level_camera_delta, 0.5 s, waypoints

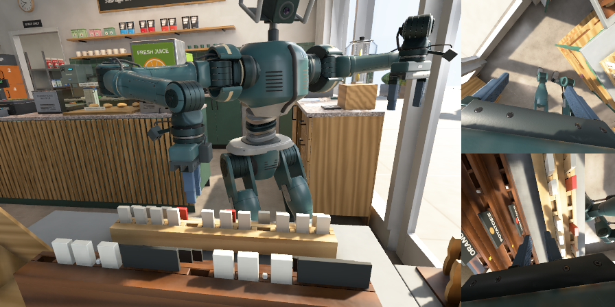R -93 245 491, -1 100 -1, 16 1 99, 26. L 518 108 750, 0 100 0, -91 0 -42, 110. Base. Camera 414, -1 30 95, 100 5 0

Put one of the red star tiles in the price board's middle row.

R574586599501499500500 B500500500
